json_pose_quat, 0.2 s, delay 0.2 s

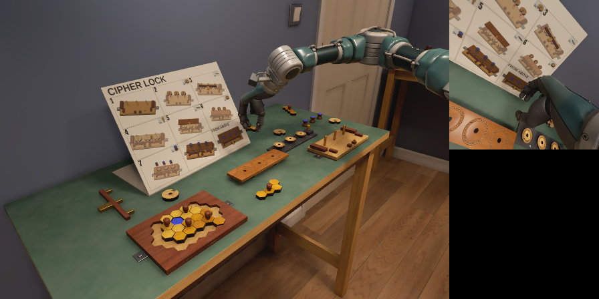R 519 -415 102, -1 2 -100, 68 -73 -2, 28, tips 14 25 124, 24 68 126, 6 68 125, -10 40 66, -21 39 59. Base. Camera 583 483 461, 2 -90 -44, -100 -1 -3
{"arm": {"position": [0.519, -0.415, 0.102], "rotation": [0.010, -0.930, -0.366, 0.001], "gripper": 0.028, "thumb": [0.014, 0.025, 0.124], "index": [0.024, 0.068, 0.126], "middle": [0.006, 0.068, 0.125], "ring": [-0.010, 0.040, 0.066], "little": [-0.021, 0.039, 0.059]}, "base": [0.000, 0.000, 0.000]}

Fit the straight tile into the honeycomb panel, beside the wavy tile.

{"arm": {"position": [0.466, -0.517, 0.102], "rotation": [0.006, -0.956, -0.293, 0.001], "thumb": [0.015, 0.024, 0.124], "ring": [-0.010, 0.041, 0.065]}}
